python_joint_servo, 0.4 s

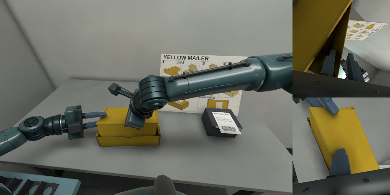R joints 103 12 -101 112 70 -57 18, 402 109 144, 35 42 -84, 93 -5 36, 0. L joints -17 70 -2 120 141 -31 24, 408 216 117, 49 -85 -21, 36 -2 93, 26. Torso joints 340. Base. Head 7 39. Camera 114 11 479, 77 10 -63, 12 -99 0
right.servo_j([1.799, 0.203, -1.769, 1.950, 1.224, -0.995, 0.307])
right.gripper.move(0.000)
left.servo_j([-0.293, 1.216, -0.044, 2.087, 2.464, -0.547, 0.420])
left.gripper.move(0.026)
torso.move(0.340)
base.move(0.000, 0.000, 0.000)
head.move(0.123, 0.681)

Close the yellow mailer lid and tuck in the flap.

right.servo_j([1.770, 0.199, -1.794, 1.966, 1.173, -0.990, 0.342])
left.servo_j([-0.656, 1.116, 0.442, 2.079, 2.450, -0.789, 0.453])
left.gripper.move(0.025)
